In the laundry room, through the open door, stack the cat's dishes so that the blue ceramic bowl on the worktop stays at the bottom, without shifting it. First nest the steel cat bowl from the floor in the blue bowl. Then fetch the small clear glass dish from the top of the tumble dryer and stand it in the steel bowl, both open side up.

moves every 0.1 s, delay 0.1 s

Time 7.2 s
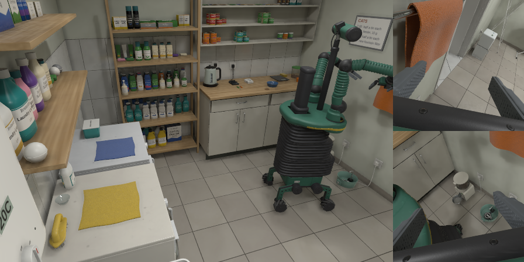C528 R844655711517565574596505474110e764610699 L883675840556541428425488435097e789623840

L498552517498483504495
L497552517498483504500
L495551518498483504496
L494549519499483504500
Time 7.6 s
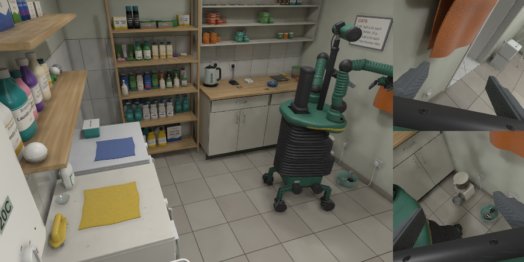C528 R844655711517565574596505474110e764610700 L883698847570542442444481419088e787625842

L492549519499484504496
L491549519499484504500
L490549520498484504495
L488549521498485504500
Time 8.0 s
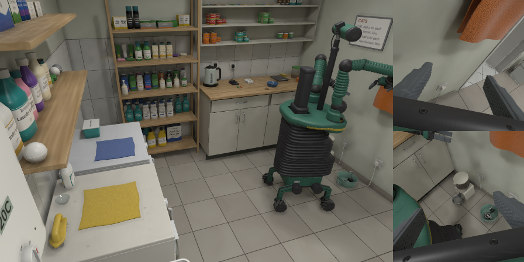C528 R844655711517565574596505474110e764610700 L880720855579545458465477409079e787630849

L487549521498485504496
L485548521499485504500e493524524
L484547521499485504496e492526523
L483546520498485503500
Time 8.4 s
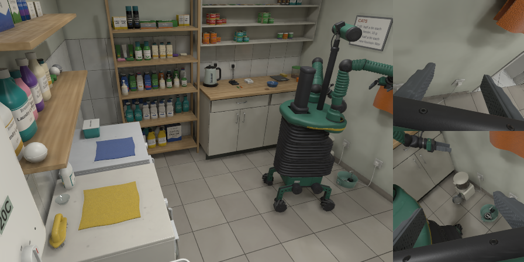C528 R844655711517565574596505474110e765610699 L875741865584548475487472405071e786639859

L482546520498485503496
L481545520499486503500
L480545520499486504496
L477546520498485504500
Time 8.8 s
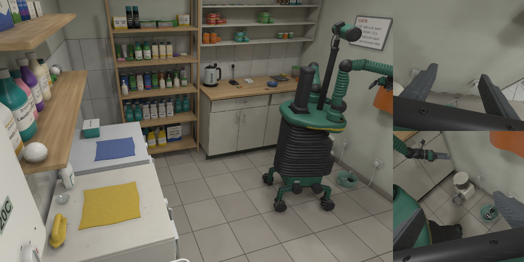C528 R844655711517565574596505474110e765610699 L867762874585551491508469405063e783652868

L476547520498485503497
L476546520499486503500
L475545519499486504500
L474544518499486504500
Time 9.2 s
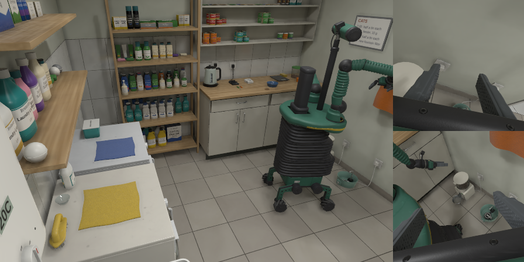C528 R844655711517565574596505474110e765610699 L858782882583555507529467410060e780668874

L473543517499486503500
L472543517498487503500
L472543517498487503500
L470544516499486503500
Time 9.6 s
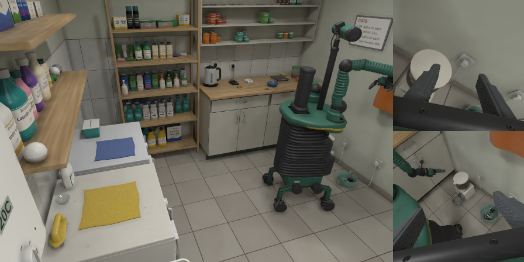C528 R844655711517565574596505474110e765610699 L847802890578559520547466418060e778683877

L469543515499486503500
L471539514499487503500
L474534511499489503500
L481524508499492502500
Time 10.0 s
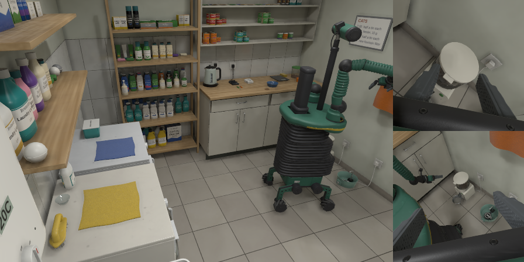C528 R844655711517565574596505474110e765610699 L834820896571563533562467429060e774699877

L488514505499495502500
L494506503
L498501500
hold
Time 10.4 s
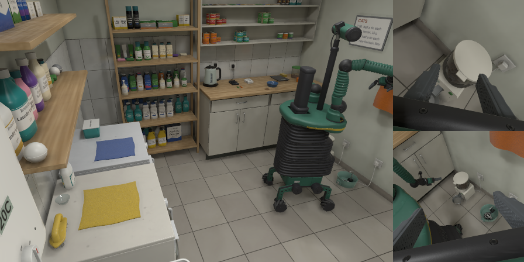C528 R844655711517565574596505474110e765610699 L830827898567565536567467434060e772705876

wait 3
L500497499
L500496499
L500497499
hold
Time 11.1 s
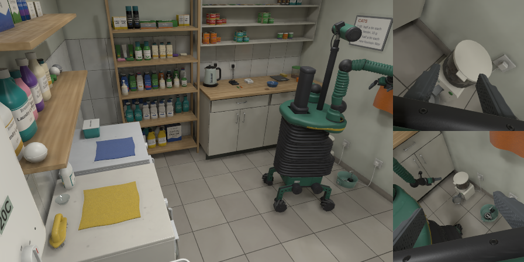C528 R844655711517565574596505474110e765610699 L830826898567565536567467434060e772705876

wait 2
R499500499 L500499499
R499502499 L500501499
R499505499e500507500 L500504499e498507500
R500508498e500512500 L499508500e498511500
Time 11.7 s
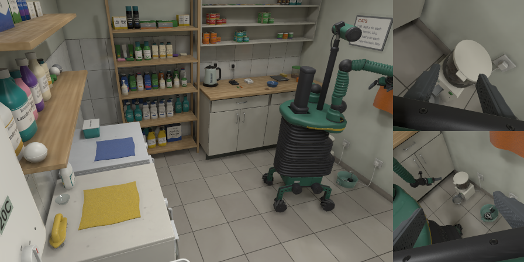C528 R843656711517565574596505474110e764610699 L830827898567565536567467434060e773705876

R500512498e500515500 L499511500e499514500
R499515499e500516500 L500514500e500516500
R499518499e499519500 L500517499e500520500
R499521499e500521500 L500520499e500523500
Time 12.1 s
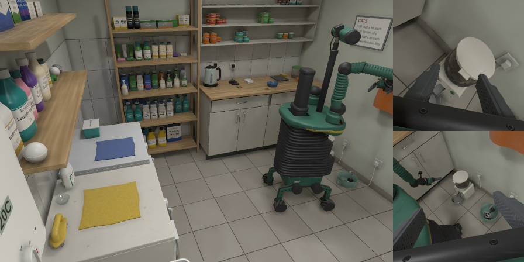C528 R844661711517565574596505474110e765615699 L830832898567565536567467434060e772711876

R499524499e500522500 L500523499e501526499
R499525499e500522500 L500524500e501527499
R500523499e500521500 L499522500e500525499
R499520499e500521500 L499519500e500522500
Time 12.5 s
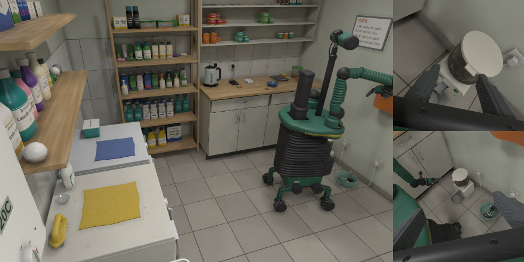C528 R844672711517565574596505474110e765625699 L830842898567565536567467434060e772721876

R499520499e500521500 L500520499e500522500
R499521498e500521500 L500520499e500523500
R499519499e500521500 L500518500e500521500
R499519499e500521500 L499518500e500521500
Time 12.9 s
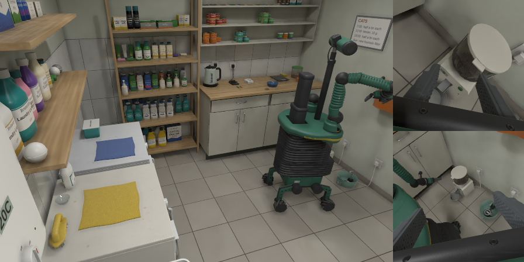C528 R844681711517565574596505474110e765634699 L830852898567565536567467434060e772731875

R499520499e500521500 L499520499e501522500
R499520499e500521500 L500519499e500522500
R500519499e500521500 L500518500e500520500
R499520499e500521500 L500519500e500521500
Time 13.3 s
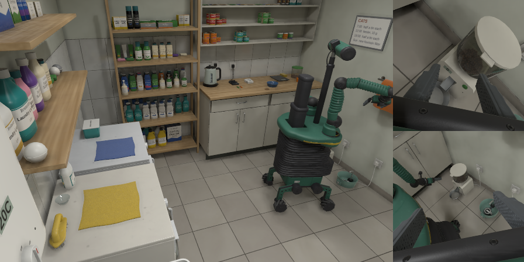C528 R843690711517565574596505474110e765642700 L830861898567565536567467434060e772739875

R499520499e500521500 L500519500e500522500
R499519499e500521500 L500518499e500521500
R500519499e500521500 L499518499e500521500
R500521499e500521500 L500520500e500523500
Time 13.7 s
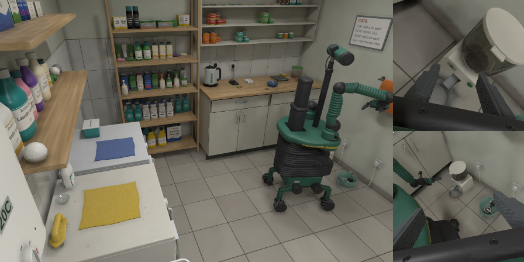C528 R843699711517565574596505474110e765651700 L830869898567565536567467434060e772748875

R499521499e500521500 L500520500e500523500
R499520499e500521500 L500519500e500521500
R499519499e500521500 L499518499e500521500
R499519499e500521500 L500518499e500521500
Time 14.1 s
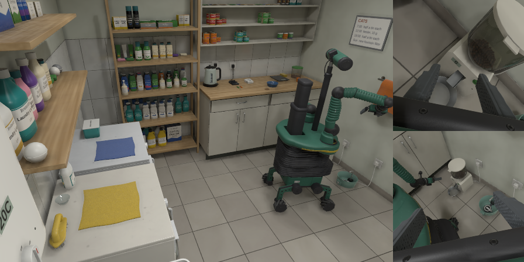C528 R844708711517565574596505474110e765660700 L830879898567565536567467434060e772757875

R499520499e500521500 L500520500e501522500
R499520499e500521500 L500520500e501522500
R500519499e500521500 L500519500e500521500
R500520499e500521499 L499519500e500521500
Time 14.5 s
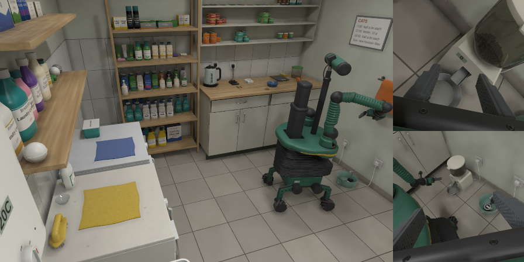C528 R843717711517565574596505474110e765669700 L830888898567565536567467434060e772766875

R499520499e500521500 L499518500e500521500
R499520499e500521500 L500519499e500522500
R499520498e500521500 L500520500e500522500
R500520499e500521500 L500520500e500522500
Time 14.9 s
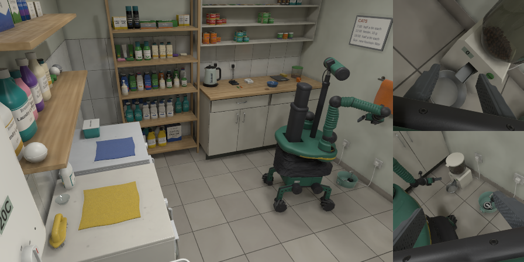C528 R843725711517565574596505474110e765678700 L830896898567565536567467434060e772775875

R500520499e500521500 L500519499e500521500
R499519499e500521500 L500518499e500521500
R499520499e500521500 L500519500e500521500
R499520499e500521500 L500519500e500522500
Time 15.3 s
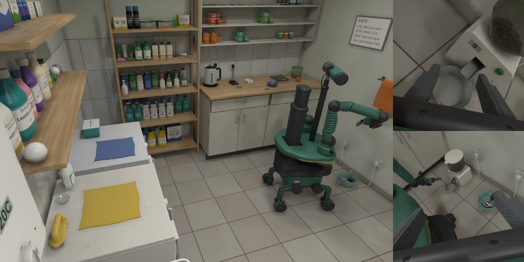C528 R844734711517565574596505474110e765687699 L830905898567565536567467434060e772784875

R500520499e500521500 L500519500e500521500
R500520499e500521500 L500519500e500521500
R499520499e500521500 L500519500e500522500
R499519499e499521500 L500519500e500521500
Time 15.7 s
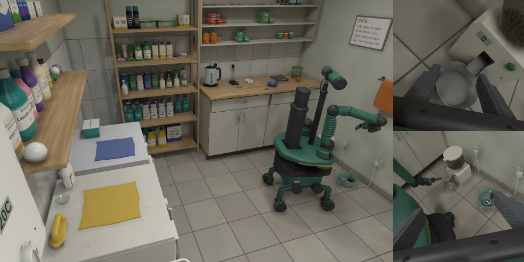C528 R844743711517565574596505474110e765696699 L830914898567565536567467434060e772793875

R499518499e499521500 L500517500e500520500
R500516499e500521500 L499515500e500518501
R500513499e500520500 L499512500e500515501
R500510499e500515500 L500509500e500512501
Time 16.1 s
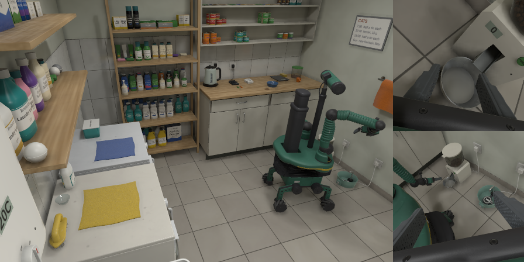C528 R843752711517565574596505474110e765705699 L830922898567565536567467434060e772801876

R499507499e499509500 L500506499
R499504500 L500503499
hold
hold
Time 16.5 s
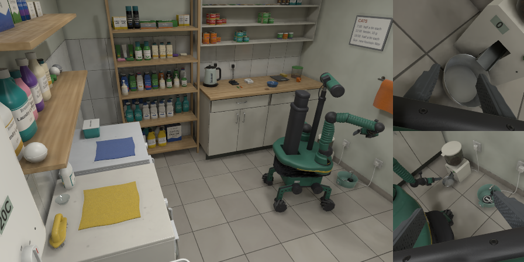C528 R843755711517565574596505474110e764710699 L830926898567565536567467434060e772804876

hold
L502507505500500500490
L505516510500499500477
R500499499 L507522514
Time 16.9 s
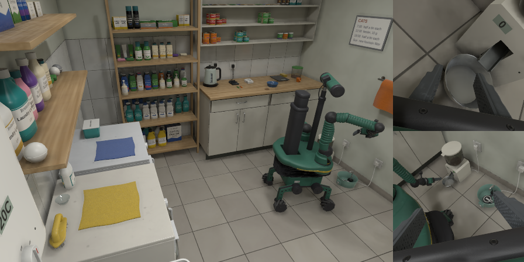C528 R843755711517565574596505474110e764709699 L831928899567565536567467434044e772806876

L506523515501500500495
L504517512
L503510507
L502504504500499500500
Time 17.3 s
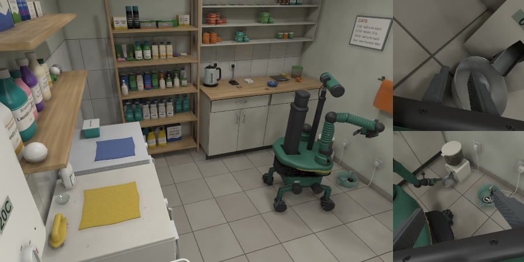C528 R844755711517565574596505474110e765710699 L833937905567564537567467434032e774816872

hold
hold
hold
hold
L503504501
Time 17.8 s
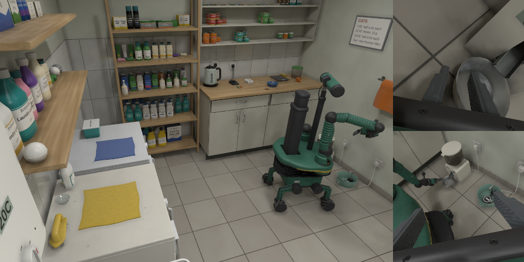C528 R844755711517565574596505474110e765709699 L833938905567564537568467434032e774817872

L507509502
L510513502
L510514503
L508511502
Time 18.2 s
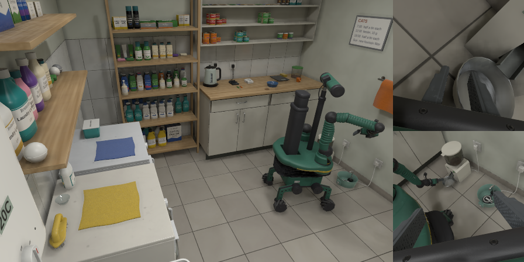C528 R844755711517565574596505474110e765709699 L837943906567564537568467434032e776822869

L506506502
L503502501
hold
hold
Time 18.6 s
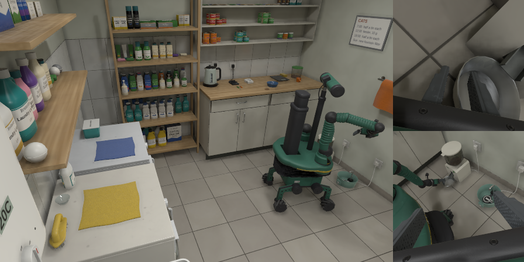C528 R844755711517565574596505474110e765709699 L839946907567564537568467434032e778827866

L500498500500501500468
hold
hold
hold
hold
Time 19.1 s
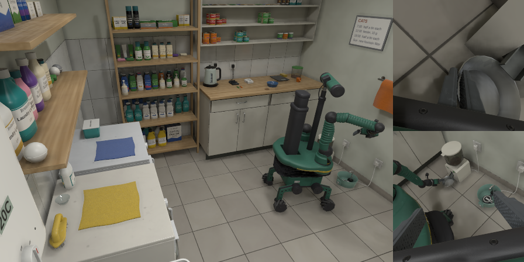C528 R844755711517565574596505474110e765709699 L839946907567565536567467434006e778827866

hold
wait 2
L492497497
L484496494
R499499499 L478491493
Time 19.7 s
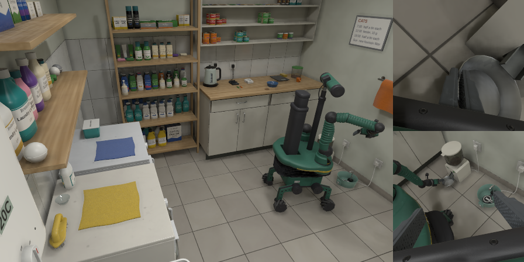C528 R844755711517565574596505474110e765710699 L838946906567565536567468434006e778826867

L475486491
L475476492
L478466493
L484455497500500499500
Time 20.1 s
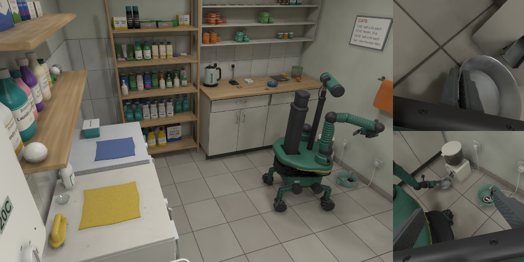C528 R844755711517565574596505474110e765710699 L828940903567565537568468434006e771819871

L490449500500499499500
L495446505
L499444508500499499500
L501442511
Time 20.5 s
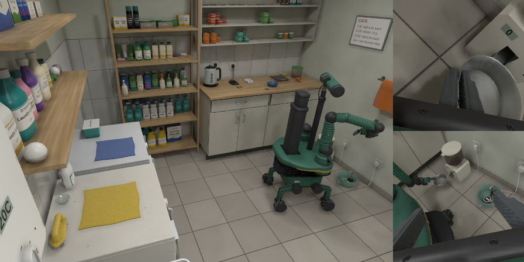C528 R844755711517565574596505474110e765709699 L822921903566565538569468435006e766799877

L501442512500499499500
L501443512500499499500
L501444512500498499500
L502444513
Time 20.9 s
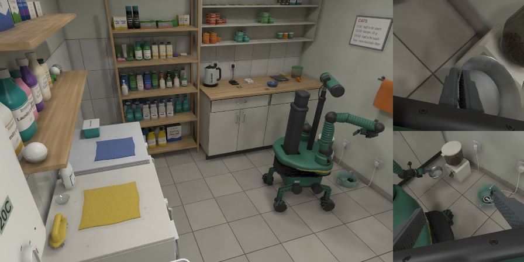C528 R844755711517565574596505474110e765709699 L822897907566565539570468436006e765776877

L502444513500499499500
L501444513500498499500
L501444513
L501444514500498500500
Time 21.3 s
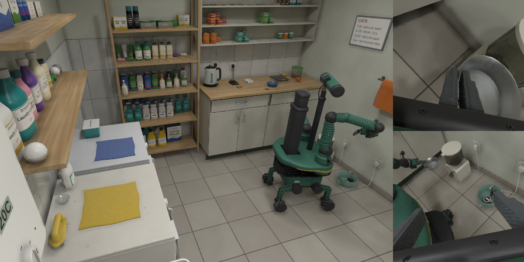C528 R843755711517565574596505474110e765709699 L822875913565564541571468438006e764755871

L501444514500498500500
L501444514
L500445515500498499500
L500446516500498499500
